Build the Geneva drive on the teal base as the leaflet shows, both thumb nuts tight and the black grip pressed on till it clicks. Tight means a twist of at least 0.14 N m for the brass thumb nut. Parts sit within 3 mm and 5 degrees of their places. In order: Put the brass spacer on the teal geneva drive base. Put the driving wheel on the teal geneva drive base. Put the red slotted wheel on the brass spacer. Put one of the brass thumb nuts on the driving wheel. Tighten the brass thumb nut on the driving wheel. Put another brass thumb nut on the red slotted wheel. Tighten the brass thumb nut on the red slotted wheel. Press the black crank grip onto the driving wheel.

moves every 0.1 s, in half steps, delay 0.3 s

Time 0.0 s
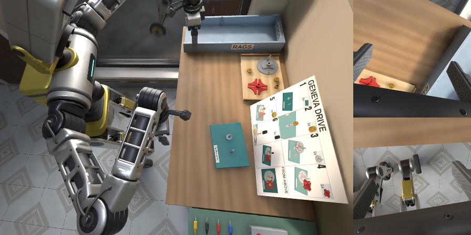C567 R472652301500600500509500400110e446606235 L501640401500600500491500600110e446596446

hold
B501500497
B502500488
B504500475
L500500497 B507500462
R500500497 B509500452
L503500497 B511499442
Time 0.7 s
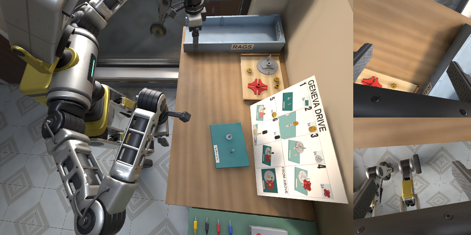C567 R472652299500600500506500400110e445606234 L503640398500600500493500600110e448596445

R499500499 B512499435
L500500497 B513499429
B513499425
B514499422
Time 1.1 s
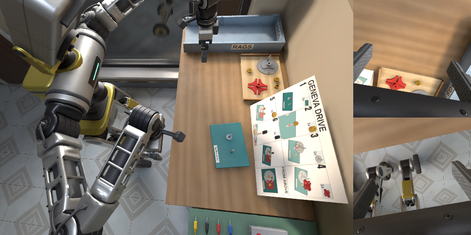C567 R467652286500600500491500400110e432606226 L514640379500600500509500600110e465596435

B514499423
B513499426
B512499431
B511499437
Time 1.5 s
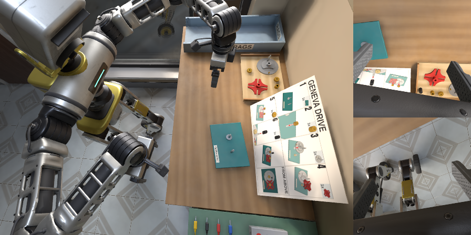C567 R457652268500600500469500405110e410606218 L524640347500600500531500595110e488596414

B510500445
B509500455
B506500466
L500500503 B504500478
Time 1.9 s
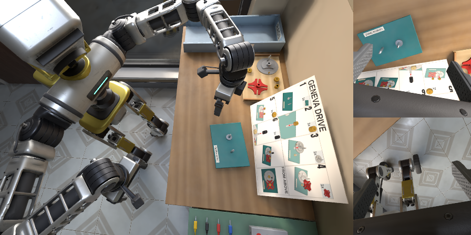C567 R445652254500600500450500413110e388606215 L526640319500600500550500587110e506596390

R501500501 B502500490
L501500504 B501500491
B500500482
L499500499 B500500466
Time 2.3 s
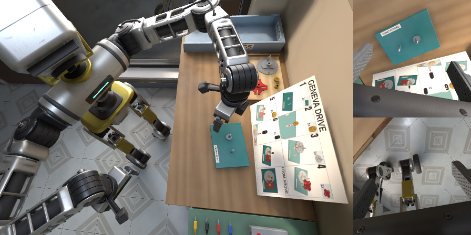C567 R439652249500600500443500418110e376606215 L525640306500600500557500582110e513596377

L499498496 B501500452
R499500499 L499500496 B502500441
R499500499 B502500434
L499500499 B502500429
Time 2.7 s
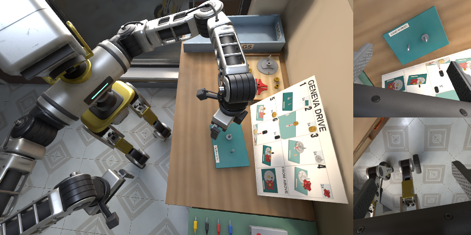C567 R433652246500600500437500422110e370606216 L523640297500600500563500578110e515596370

B502500427
B502500428
R500500500 B502500433
B502500441
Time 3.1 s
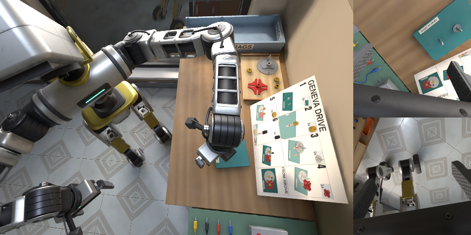C567 R413652241500600500422500437110e347606224 L512640272500600500577500563110e518596347

B501500451
L501500501 B501500464
R501500501 B501500478
L503500503
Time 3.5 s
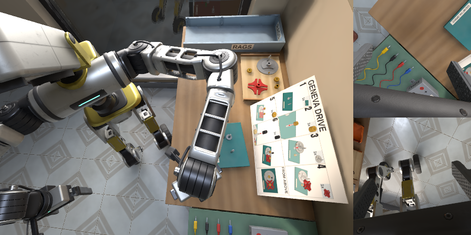C567 R394652239500600500412500453110e324606236 L497640251500600500588500547110e518596322

R503500500
hold
L500500500
hold
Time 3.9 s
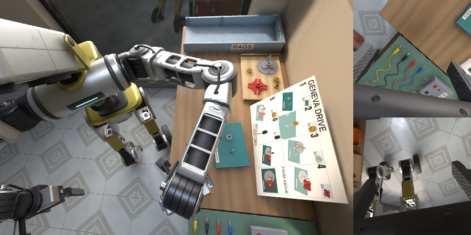C567 R389652240500600500409500458110e317606242 L492640246500600500591500542110e516596313

hold
L514508523499492499460
L529516550499484499460
L544522574499478496460
L551528587499474496460
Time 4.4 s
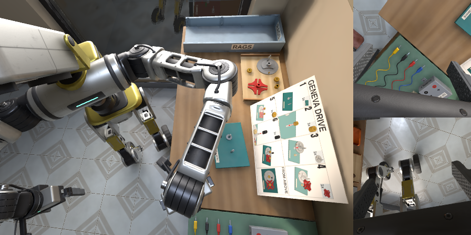C567 R389652240500600500409500458110e318606242 L493640246500600500591500542110e516596313

L552530591499472496464
L554530593499472496500
L555530591497472494500
L556530593497472494500
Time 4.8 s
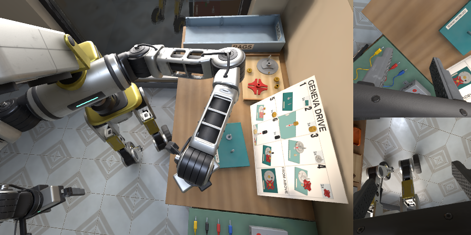C567 R389652240500600500409500458110e318606242 L501645261503600499583499556041e525600328

L555530594499472496500
L554530593499472496500
L554532593500472494500
L554532593500472494500
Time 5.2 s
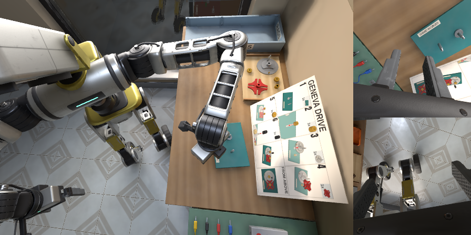C567 R389652240500600500409500458110e318606242 L513651280507600497569497572034e530606351

L554530593499472496500
L554528593499472496500
L555530594497472494500e455536588
L555530594497472494500e451540584
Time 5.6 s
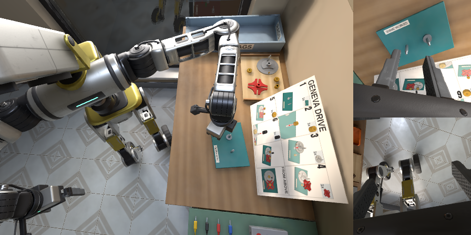C567 R389652240500600500409500458110e318606242 L525658301511599498552496585034e528614373

L554530593499472496500
L554530593500472494500
L554530593499472493500
L555528594497472494500e447522551
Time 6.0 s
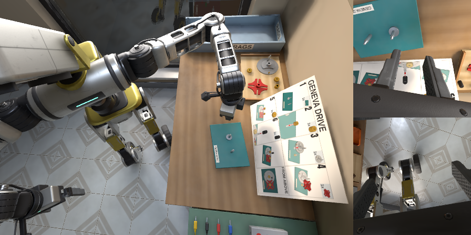C567 R389652240500600500409500458110e318606242 L537664321515599498533497594034e518622393

L556528593499472496500e454522539
L559530590499472496500e460514533
L567528586499470493500e473508521
L574524582499468493500e487504510
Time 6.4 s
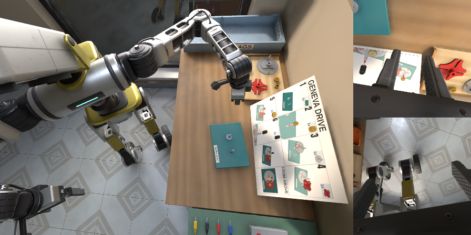C567 R389652240500600500409500458110e318606242 L548671341519598500513497599034e507627406

L582520571499468493500e504502496
L591518559500468494500e520500483
L600512543502468493500e542494465
L607508530502470493500
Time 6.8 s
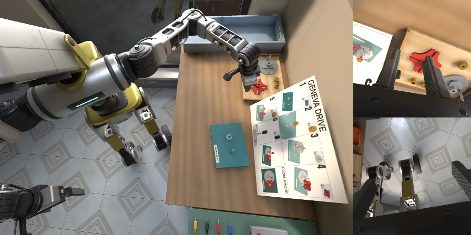C567 R389652240500600500409500458110e318607242 L563677360522597503490499599034e501629410

L612502515502470493500
L610502505503472494500
L598512500503476494500
L586522500501480496500
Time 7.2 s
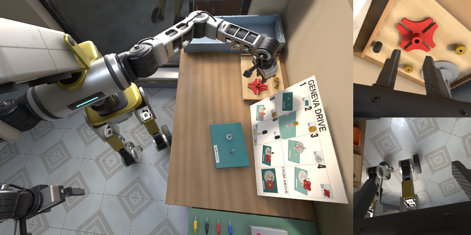C567 R389652240500600500409500458110e318606242 L584680371525597509467500594034e509628404

L566530500501484496500
L541536496501490496500
L518534496
L506518497500500497500
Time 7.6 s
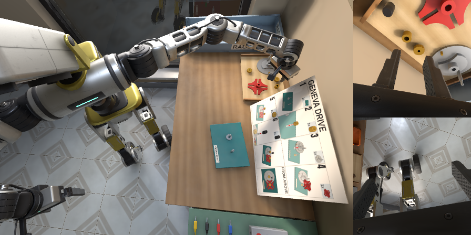C567 R389652240500600500409500458110e318606242 L605683373524596515450499587034e523620385

hold
L500500497
hold
L486502497496492501500
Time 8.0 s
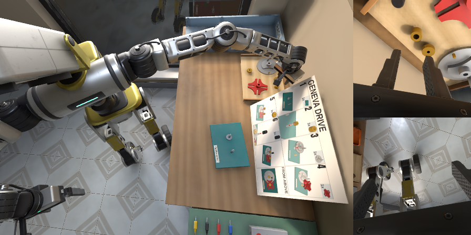C567 R389652240500600500409500458110e318606242 L610690372526595517446499584034e527619375

L459502498490478507500
L431502497483464511500
L410504496479450512500
L400502494474442514500
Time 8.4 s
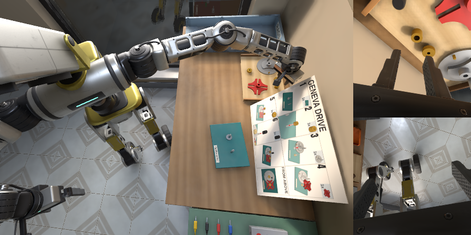C567 R389652240500600500409500458110e318606242 L609690372525595517444500583034e527619377

L401502493471438514500
L414502492470436515500
L432504493469434514500
L458502494467434509500
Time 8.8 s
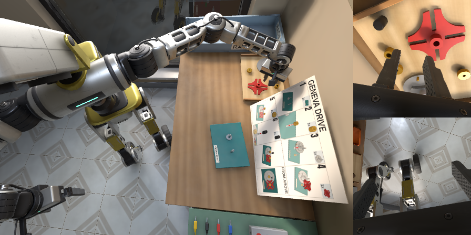C567 R389652240500600500409500458110e318606242 L591690371513599508419506559034e518622393

L483502497467434507500e470526526
L514500497466436502500
L547500499468436498500
L578498503469436494500
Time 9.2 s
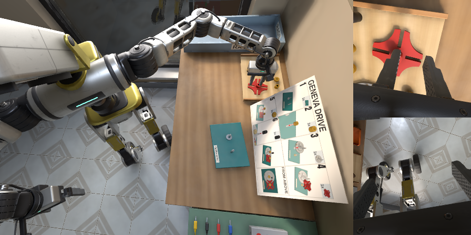C567 R389652240500600500409500458110e318606242 L577691370505599489401507513034e508626405

L598498503470438490500
L606500506472440488500e536510460
L610504507473442490500e543510444
L589518509479454490500
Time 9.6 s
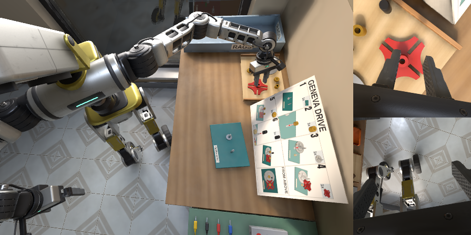C567 R389652240500600500409500458110e318606242 L586690370516594470407505464034e508630405

L549542505490474493500
L518552505497490497500e509530469
L507544502500498497500e502542476
L501530499e499534484
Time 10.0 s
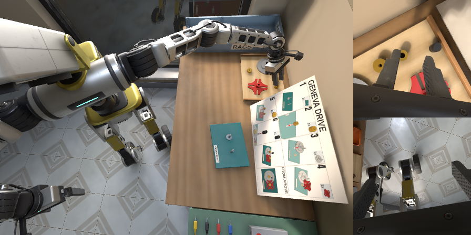C567 R389652240500600500409500458110e318607242 L607692371536586463429499429034e516632394

Le499516493
hold
hold
hold
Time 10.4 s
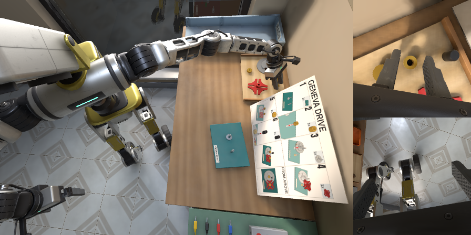C567 R389652240500600500409500458110e318606242 L609701371539584464433499426034e517639389

L500500500500500500466
hold
hold
hold
L500486500
